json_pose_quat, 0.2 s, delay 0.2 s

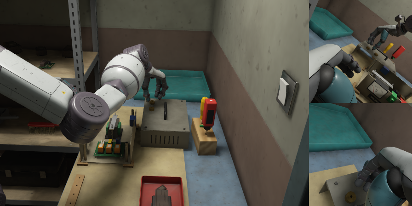R 780 -147 940, 1 1 -100, 99 10 1, 38, tips 21 27 153, 34 85 155, 9 85 154. L 417 44 935, 7 -92 -39, -100 -7 0, 105, tips 21 5 153, 30 -121 155, 6 -121 154. Base. Camera 76 -1203 1549, 50 74 -45, 84 -54 3
{"right": {"position": [0.780, -0.147, 0.940], "rotation": [0.000, -0.670, -0.743, -0.004], "gripper": 0.038, "thumb": [0.021, 0.027, 0.153], "index": [0.034, 0.085, 0.155], "middle": [0.009, 0.085, 0.154]}, "left": {"position": [0.417, 0.044, 0.935], "rotation": [0.376, 0.611, -0.568, 0.404], "gripper": 0.105, "thumb": [0.021, 0.005, 0.153], "index": [0.030, -0.121, 0.155], "middle": [0.006, -0.121, 0.154]}, "base": [0.000, 0.000, 0.000]}

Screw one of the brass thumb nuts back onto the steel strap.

{"right": {"position": [0.780, -0.142, 0.936], "gripper": 0.033, "thumb": [0.022, 0.031, 0.153], "index": [0.034, 0.085, 0.154]}, "left": {"position": [0.417, 0.044, 0.936]}}
